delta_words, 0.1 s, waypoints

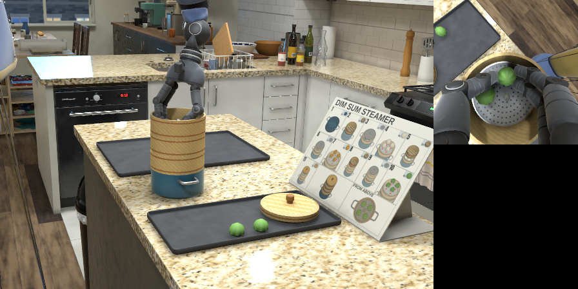R -107 370 1409, -21 91 -34, -92 -7 38, 28, tips 0 -26 177, 15 25 178, -15 25 178. Base. Camera 583, 1 29 96, 100 -3 0

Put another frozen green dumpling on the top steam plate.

R up 1 tipaway 0 open 3t500498500i500502500m500502500 B500500500
